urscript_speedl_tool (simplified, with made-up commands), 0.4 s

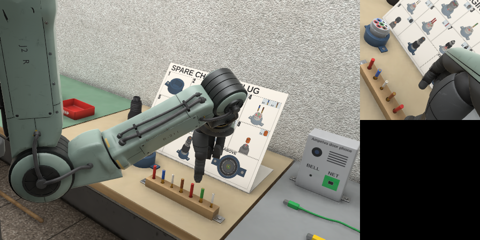R 97 396 724, -1 100 0, 14 0 99, 37, tips 20 18 148, 20 94 150, 8 52 90, -14 48 80. Camera 504, 4 36 93, 99 -12 0

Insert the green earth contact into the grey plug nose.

speedl(in_tool([-0.038, -0.041, 0.034, -0.01, 0.01, 0.08]), a=5)
rq_move(174)
set_thumb([0.000, 0.000, 0.000])
set_index([0.000, 0.000, 0.000])
set_middle([0.000, 0.000, 0.000])
set_ring([0.000, 0.000, 0.000])
